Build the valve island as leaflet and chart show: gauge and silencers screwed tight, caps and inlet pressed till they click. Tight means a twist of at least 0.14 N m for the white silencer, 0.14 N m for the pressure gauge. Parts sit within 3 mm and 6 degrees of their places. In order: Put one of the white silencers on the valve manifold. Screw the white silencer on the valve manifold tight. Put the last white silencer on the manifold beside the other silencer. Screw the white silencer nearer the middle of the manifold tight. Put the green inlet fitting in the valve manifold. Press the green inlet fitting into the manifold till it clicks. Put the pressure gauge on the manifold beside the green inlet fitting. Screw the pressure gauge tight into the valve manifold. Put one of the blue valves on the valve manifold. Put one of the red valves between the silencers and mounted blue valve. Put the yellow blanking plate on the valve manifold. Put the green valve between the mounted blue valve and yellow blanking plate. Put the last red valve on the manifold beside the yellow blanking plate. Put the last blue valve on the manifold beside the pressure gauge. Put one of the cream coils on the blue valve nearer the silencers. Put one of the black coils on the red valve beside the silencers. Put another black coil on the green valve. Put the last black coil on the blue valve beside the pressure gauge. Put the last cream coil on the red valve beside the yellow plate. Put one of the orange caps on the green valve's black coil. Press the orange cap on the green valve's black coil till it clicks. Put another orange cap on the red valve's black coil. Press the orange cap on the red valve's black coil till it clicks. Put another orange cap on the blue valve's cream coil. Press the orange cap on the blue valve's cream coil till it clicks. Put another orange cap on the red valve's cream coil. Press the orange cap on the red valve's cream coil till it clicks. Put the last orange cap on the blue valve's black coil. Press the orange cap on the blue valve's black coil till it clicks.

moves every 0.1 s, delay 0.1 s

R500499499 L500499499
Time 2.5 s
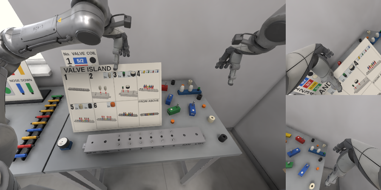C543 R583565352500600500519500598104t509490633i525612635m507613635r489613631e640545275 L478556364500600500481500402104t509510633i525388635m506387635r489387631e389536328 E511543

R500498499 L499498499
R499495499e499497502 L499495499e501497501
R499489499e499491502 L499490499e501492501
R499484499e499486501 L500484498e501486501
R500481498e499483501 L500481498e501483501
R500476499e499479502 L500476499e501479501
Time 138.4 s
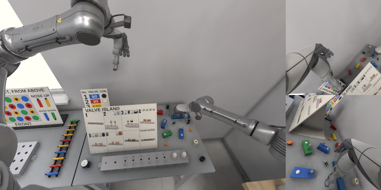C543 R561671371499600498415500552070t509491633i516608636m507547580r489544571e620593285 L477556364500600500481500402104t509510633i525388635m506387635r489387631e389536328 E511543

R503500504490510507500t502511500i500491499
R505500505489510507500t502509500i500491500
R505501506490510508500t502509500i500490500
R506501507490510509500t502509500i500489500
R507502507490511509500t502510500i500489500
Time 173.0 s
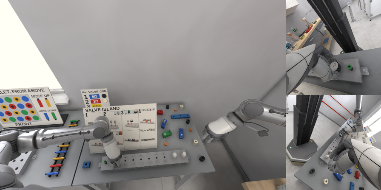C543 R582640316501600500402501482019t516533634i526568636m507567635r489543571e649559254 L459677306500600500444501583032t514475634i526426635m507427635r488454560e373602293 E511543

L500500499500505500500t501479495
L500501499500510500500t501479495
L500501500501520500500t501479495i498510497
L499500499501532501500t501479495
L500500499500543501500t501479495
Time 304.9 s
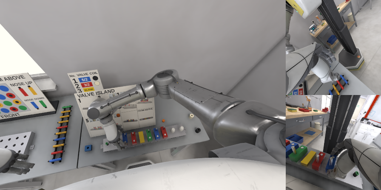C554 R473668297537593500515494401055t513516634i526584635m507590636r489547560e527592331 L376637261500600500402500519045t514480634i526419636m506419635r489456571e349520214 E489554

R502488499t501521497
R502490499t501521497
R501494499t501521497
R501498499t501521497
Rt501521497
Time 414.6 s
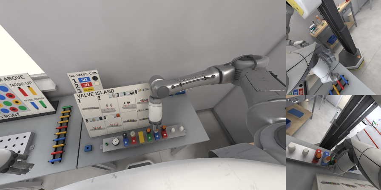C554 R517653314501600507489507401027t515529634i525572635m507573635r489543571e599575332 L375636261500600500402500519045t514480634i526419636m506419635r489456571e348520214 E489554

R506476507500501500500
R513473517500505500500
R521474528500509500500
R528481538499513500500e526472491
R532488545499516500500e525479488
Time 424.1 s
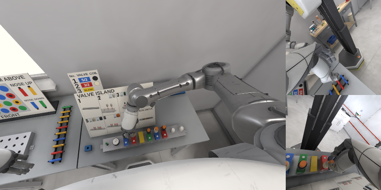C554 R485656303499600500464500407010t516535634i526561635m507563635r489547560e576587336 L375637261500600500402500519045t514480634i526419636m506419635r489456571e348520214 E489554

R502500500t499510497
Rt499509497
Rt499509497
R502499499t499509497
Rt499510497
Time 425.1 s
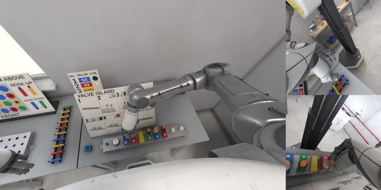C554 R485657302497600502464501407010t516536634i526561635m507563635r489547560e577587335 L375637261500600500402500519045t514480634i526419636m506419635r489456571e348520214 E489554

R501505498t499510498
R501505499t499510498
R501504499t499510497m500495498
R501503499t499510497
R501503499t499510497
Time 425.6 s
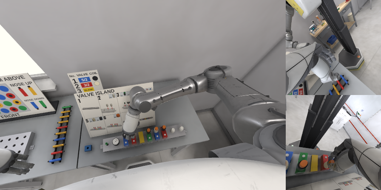C554 R485659301495600503464501407010t516536634i526560635m506563635r489547560e578589334 L375637261500600500402500519045t514480634i526419636m506419635r489456571e348520214 E489554

R501503499t499511497i499496499m500494498
R501502499t499510497m500495498
Rt499510497
Rt499510497
Rt499510497
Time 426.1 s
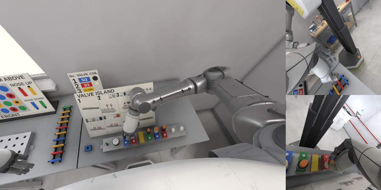C554 R485661301495600503464501407010t516536634i526560635m507563635r489547560e578590333 L375637261500600500402500519045t514480634i526419636m506419635r489456571e348520214 E489554

Rt499510497
Rt499505499i499498500m500497499
Rt500499500i500499500m500499500
Ri500501500m500501500
R501500500
Rt500500499i500502500m500502500
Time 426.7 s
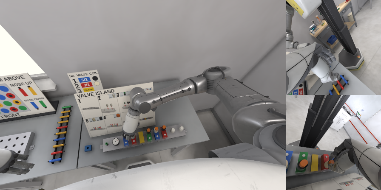C554 R485661301495600503464501407012t516534635i526561636m507563636r489547560e578590333 L375637261500600500402500519045t514480634i526419636m506419635r489456571e348520214 E489554

Rt500499500i500502500
Rt499495500i500506500m500506500
Rt499493500i500510499m500508499r500498505
R502497499t499495500i500509500r500499505
R502494499t500499500m500503500r500499506
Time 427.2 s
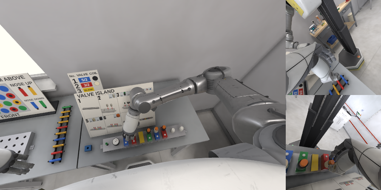C554 R485661302495600503464501407025t515529634i526569635m507571635r489546563e578590333 L375637261500600500402500519045t514480634i526419636m506419635r489456571e348520214 E489554

R501492501r500499506
R500491503501500499500
R500492508502500496500r500498504
R499494513502500494500
R499496514502500495500
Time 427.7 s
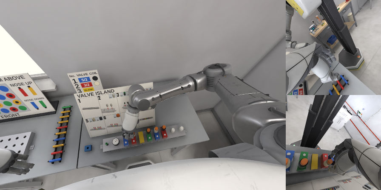C554 R485657304498600505464504407027t515529634i526573636m507573635r489544571e577588335 L375637261500600500402500519045t514480634i526419636m506419635r489456571e348520214 E489554

R500499509502500497500
R501501505502500498500
R501502501
R501502499
R501504498
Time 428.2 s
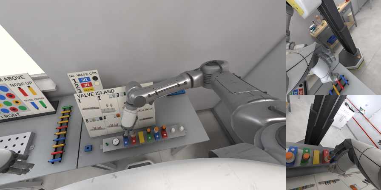C554 R485657308503600508464508407027t515529634i526572636m507573635r489543571e574585337 L376637261500600500402500519045t514480634i526419636m506419635r489456571e348520214 E489554

R501505499
R501507499
R501508500
R502509500i500504501
R502509500i500506502
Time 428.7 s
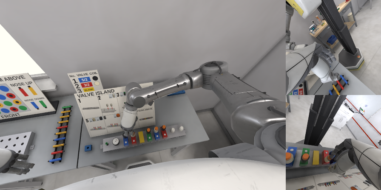C554 R485658308502600507464507407025t515529634i525568634m507573635r489543571e573586337 L375637261500600500402500519045t514480634i526419636m506419635r489456571e348520215 E489554

R501508499
R502508500i501509503
R503508501i501510504
R504507503501501500500i501512504
R503507504i501512504
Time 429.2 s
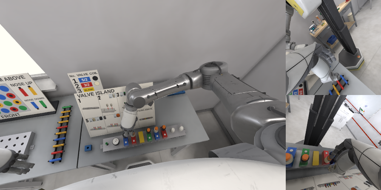C554 R485658307502600506464507407025t515529634i525567634m507573635r489543571e573586337 L375637261500600500402500519045t514480634i526419636m506419635r489456571e348520215 E489554

R502508504i502513503
R500509502i502513503
R500508500
R502507499i501513503
R502503500
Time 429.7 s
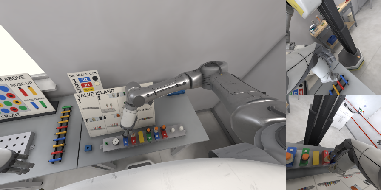C554 R484658308503600506464506407026t515529634i526570635m507573635r489543571e573586337 L375637261500600500402500519045t514480634i526419636m506419635r489456571e348520215 E489554

R503499500i501514502
R502493499
R502487498i501511501
R501486499i500498500
Ri499491499
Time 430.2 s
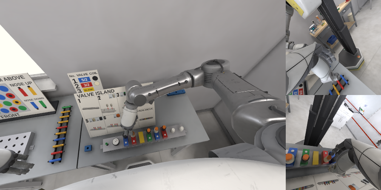C554 R485654308503600507464507407033t515529634i527584637m507573635r489543571e574584337 L375636261500600500402500519045t514480634i526419636m506419635r489456571e348520214 E489554

Ri499490498
hold
Ri500497499
Re495486507
R501499498e488467515
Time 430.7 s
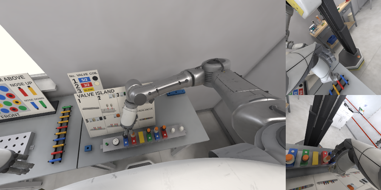C554 R485654308503600507464508407028t515529634i526573635m507573635r489543571e574583337 L375636261500600500402500519045t514480634i526419636m506419635r489456571e348520214 E489554

Re482455518
Re479451517
Re475451514
Re472452511
R502499499e469452508
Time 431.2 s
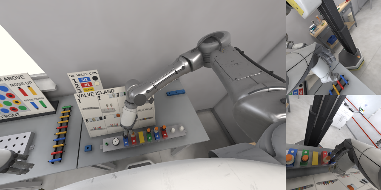C554 R485653308503600507464508407027t515529634i526573635m507572635r489543571e566562345 L375636261500600500402500519045t514480634i526419636m506419635r489456571e348520214 E489554

Re467455505
Re464459501
Re470470499
R501499500
hold
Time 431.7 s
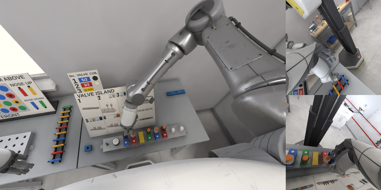C554 R485653308502600507463508407027t515529634i526572635m507572635r489543571e550540348 L376636261500600500402500519045t514480634i526419636m506419635r489456571e349519214 E489554

hold
hold
R502495499
R503489500
R509482505
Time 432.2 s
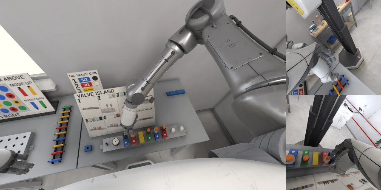C554 R485652308503600507464508407027t515529634i526572635m507572635r489543571e549539347 L376636261500600500402500519045t514480634i526419636m506419635r489456571e348519214 E489554

R518478511
R530480521e536486498
R540485529
R546491533
R548496534e549501492
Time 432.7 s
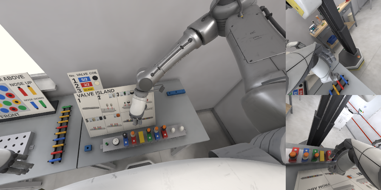C554 R498642318502600507464508407027t515529634i526572635m507572635r489543571e565532346 L376636261500600500402500519045t514480634i526419636m506419635r489456571e349519214 E489554

R548500535e543503491
R547503535e539503490
R548504536e533504490
R548506536
R547506537
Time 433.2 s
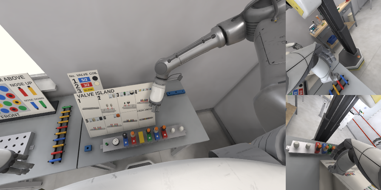C554 R522644336502600507464507407027t515529634i526572635m507572635r489543571e588533341 L375637261500600500402500519045t514480634i526419636m506419635r489456571e348520214 E489554

R546507539500501499500e520508492
R542507542500505499500
R535507545500509499500
R523507545500512499500
R508506543500513500500e490515506
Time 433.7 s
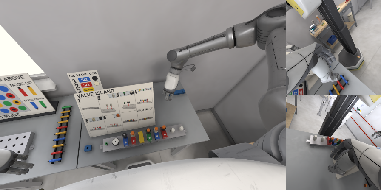C554 R542647357503600506456506411027t515529634i526572635m507572635r489543571e599538336 L375636261500600500402500519045t514480634i526419636m506419635r489456571e348520214 E489554

R488504539500515500500e479513510
R472502534500517500500e473513512
R457501527500518500500e469512513
R448499521500519500500e468509512
R443498515500520501500e467505511
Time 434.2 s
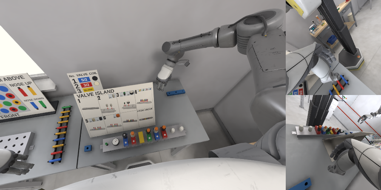C554 R534649374504600503435505425027t515529634i526572635m507572635r489543571e589545341 L375636261500600500402500519045t514480634i526419636m506419635r489456571e348520213 E489554

R441498510500520502500e466503510
R441497507501520502500
R441496505501521501500
R441496503500521501500
R441498502500521502500
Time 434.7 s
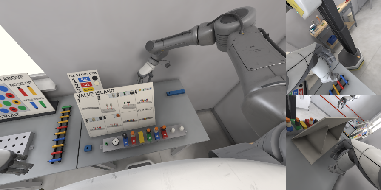C554 R502647381504600501411504456027t515529634i526572635m507572635r489543571e573545345 L375636261500600500402500519045t514480634i526419636m506419635r489456571e348519213 E489554

R441499501501520502500
R440500501501519502500
R440503501501518502500
R441508500501518502500e447503498
R443513500501516502500e444509495
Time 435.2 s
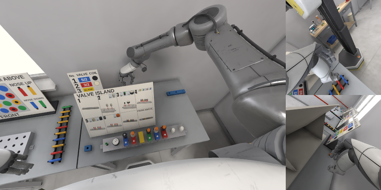C554 R471649382502600499401502488027t515529634i526572635m507572635r489543571e554545347 L375636261500600500402500519045t514480634i526419636m506419635r489456571e348519213 E489554

R445519500501514502500e443516491 Le499501504
R453529500501512502500e447528487
R461535499501511502500e456536484
R475540498e472548485
R487534499502503501500e484546488
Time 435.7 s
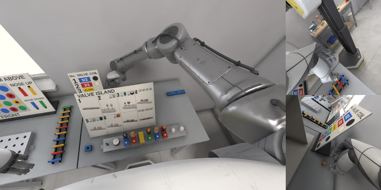C554 R448663384500600498400500510027t515529634i526573635m507572635r489543571e528555343 L376637261500600500402500519045t514480634i526419636m506419635r489456571e349520214 E489554

R496526498e490534490
R499516497
R500507498
hold
R501499498
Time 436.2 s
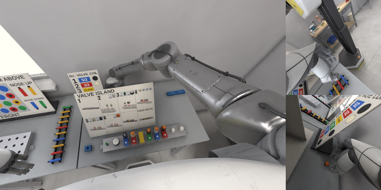C554 R445673384500600500401500511027t515529634i526572635m507572635r489543571e524569339 L376636261500600500402500519045t514480634i526419636m506419635r489456571e348519213 E489554

hold
hold
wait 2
R500498498
hold
hold
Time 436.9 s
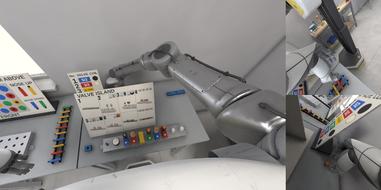C554 R445673384499600500401500511027t515529634i526572635m507572635r489543571e524569339 L376636261500600500402500519045t514480634i526419636m506419635r489456571e349519214 E489554

hold
R500504497500499500500
R499510496
R499517496
R500519498
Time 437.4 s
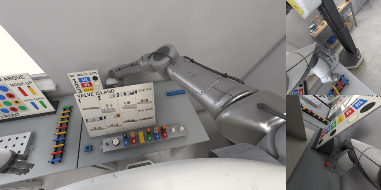C554 R444675383500600500401500510027t515529634i526572635m507572635r489543571e523571338 L376636261500600500402500519045t514480634i526419636m506419635r489456571e348519214 E489554

R501517498500500499500
R502511499
R501504498501500500500
hold
R501498498
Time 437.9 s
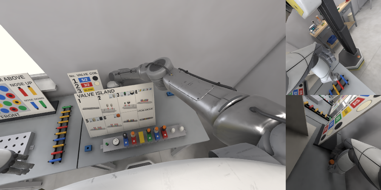C554 R444682383501600499401501510027t515529634i526572635m507572635r489543571e520581333 L376636261500600500402500519045t514480634i526419636m506419635r489456571e349519214 E489554

hold
Rt500502500i500499500m500498500
R502498498t501505500i500496500m500495500
Ri500496500m500495500
Rt501505500i500495500m500495500
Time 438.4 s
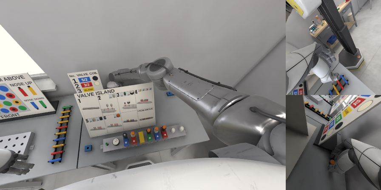C554 R444683383500600500401500510022t515532634i526570635m507569636r489543571e520581333 L376636261500600500402500519045t514480634i526419636m506419635r489456571e349519214 E489554

Rt501504500i500495500m500495500
Rt501504500i500495500m500495500
Rt501504500i500495500m500494500
Rt500499500i500495500m500500499
Ri500495500
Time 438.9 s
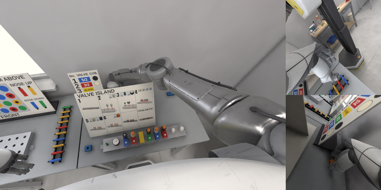C554 R444683383500600500401500510012t516536635i526564636m507564636r489543571e520581333 L376636261500600500402500519045t514480634i526419636m506419635r489456571e349519214 E489554

Rt501507498i499499499m500496498
Rt502514496i499498498m500493498r500500497
R501494498t501512497i499499499m500494499
R502487498t501511497i499497499m499494498r500500497
R503476499t501510497i499495499m499493497r500500497
